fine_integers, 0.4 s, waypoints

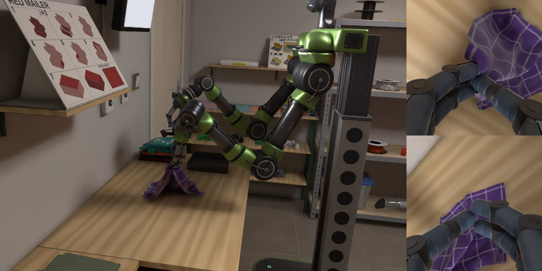R 653 75 273, 39 0 -92, -55 -80 -24, 0, tips 0 -8 145, 12 6 146, -12 6 146. L 578 301 182, 17 0 -99, 52 -85 9, 0, tips 0 7 146, 12 -5 147, -12 -5 147. Base. Camera 238 1663 678, 16 -95 -27, -98 -18 4
65299,7515,27300,-28052,9344,-5696,0,0,-809,14450,1152,592,14605,-1151,620,14593,57816,30088,18244,29666,8512,2557,0,0,657,14578,1151,-491,14734,-1151,-516,14661,0,0,0

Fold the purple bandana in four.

61788,9477,23988,-28461,9315,-4718,2692,0,-2309,14551,1151,2092,14705,-1152,2120,14693,58028,30535,17854,29631,8641,2539,0,0,-1748,13212,1151,1474,13741,-1152,1256,13749,-2,13,3
